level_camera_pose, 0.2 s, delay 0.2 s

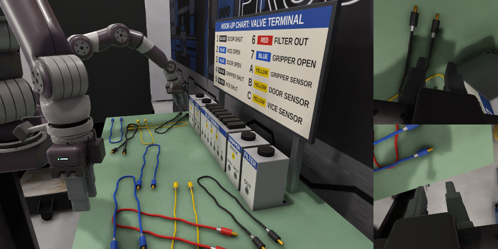R -194 283 373, 0 100 0, 7 0 -100, 30. L -35 347 1264, 24 92 29, 92 -12 -38, 30. Base. Camera 448, 0 35 94, 100 1 0
R452571343500600500507500400030 L491587566524592529592488462030 B500500500

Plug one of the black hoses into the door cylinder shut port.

R452571344 L494590572526592530590488459030
